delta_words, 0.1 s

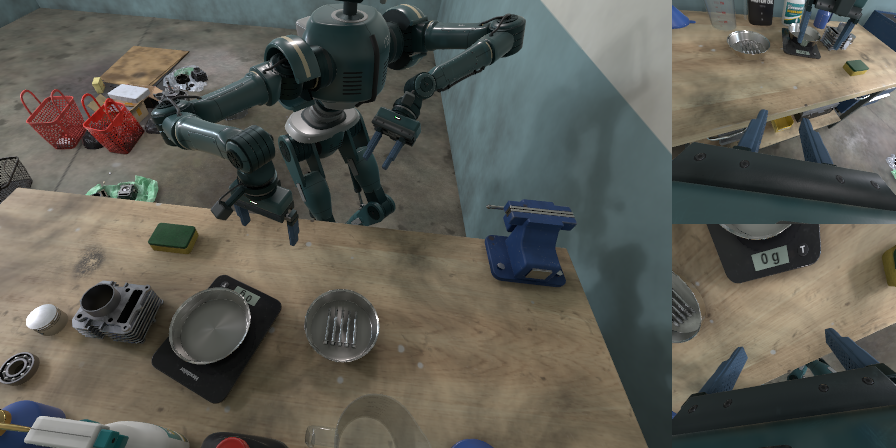R -122 541 415, 1 100 -1, -90 2 43, 110. L 119 515 619, -49 55 -68, -81 -1 59, 45. Camera 664, 3 78 62, 100 -4 0

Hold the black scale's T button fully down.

R right 4 up 8 away 9 tipaway 0 L right 0
